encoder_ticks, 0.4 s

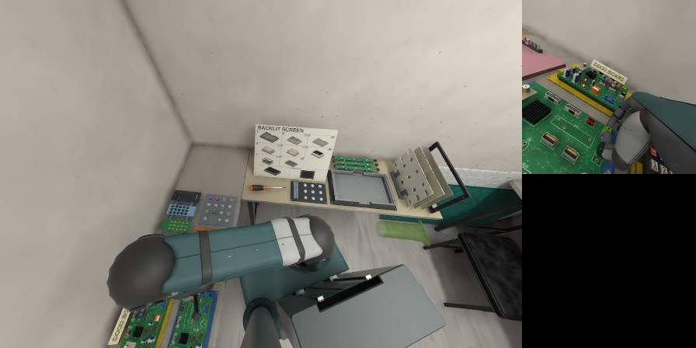R joints -86 57 127 -43 27, 63 450 827, -26 10 -96, 42 91 -2, 3, tips 17 33 107, 18 59 108, 6 43 68. Torso joints 745. Base. Camera 6 151 1684, 51 -18 -84, -32 -95 0
1070,2699,3487,1561,2350,3,17,33,107,18,59,108,6,43,68,745,0,0,2048

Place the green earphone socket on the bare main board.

1070,2708,3483,1557,2350,1,17,34,105,18,56,106,6,43,69,745,0,0,2048
